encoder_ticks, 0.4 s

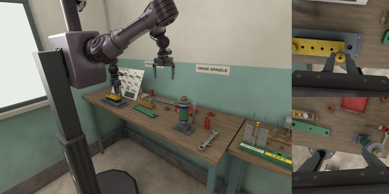R joints 136 54 -132 115 -77 22 -51, 437 -275 317, 0 0 -100, 26 -97 0, 110. L joints 87 56 -110 114 -70 -11 -33, 396 231 121, 1 1 -100, -1 -100 -1, 27. Torso joints 870. Base. Camera -293 -857 561, 64 67 -37, 70 -71 -8
3596,2657,551,3354,1169,2300,1470,110,3035,2682,801,3349,1249,1917,1670,27,870,0,0,2048

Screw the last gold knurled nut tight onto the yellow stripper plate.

3596,2658,550,3354,1169,2300,1469,110,3021,2673,797,3335,1262,1909,1669,0,870,0,0,2048
